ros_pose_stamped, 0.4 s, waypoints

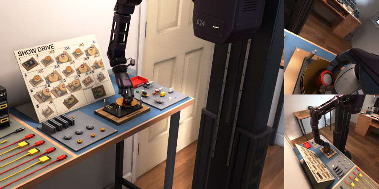R 119 -402 57, 0 2 -100, 22 97 2, 30, tips 13 17 104, 20 59 105, 5 60 105, -8 35 48, -18 34 43. Base. Camera 1024 763 754, -59 -69 -41, -78 63 6
pose: {position: {x: 0.1186, y: -0.4024, z: 0.0574}, orientation: {x: -0.112, y: -0.994, z: -0.011, w: 0.001}}
gripper: {position: 0.0296}
thumb: {thumb_x: 0.0132, thumb_y: 0.0172, thumb_z: 0.1040}
index: {index_x: 0.0198, index_y: 0.0593, index_z: 0.1051}
middle: {middle_x: 0.0053, middle_y: 0.0596, middle_z: 0.1046}
ring: {ring_x: -0.0081, ring_y: 0.0347, ring_z: 0.0480}
little: {little_x: -0.0181, little_y: 0.0342, little_z: 0.0431}
base: {forward: 0.0000, left: 0.0000, turn_left: 0.000}

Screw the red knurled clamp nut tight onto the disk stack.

pose: {position: {x: 0.1209, y: -0.4032, z: 0.0581}, orientation: {x: -0.549, y: -0.836, z: -0.009, w: -0.008}}
gripper: {position: 0.0148}
thumb: {thumb_x: 0.0139, thumb_y: 0.0265, thumb_z: 0.1022}
index: {index_x: 0.0191, index_y: 0.0548, index_z: 0.1041}
middle: {middle_x: 0.0053, middle_y: 0.0545, middle_z: 0.1029}
ring: {ring_x: -0.0081, ring_y: 0.0354, ring_z: 0.0472}
little: {little_x: -0.0178, little_y: 0.0341, little_z: 0.0431}
base: {forward: 0.0001, left: -0.0001, turn_left: 0.000}
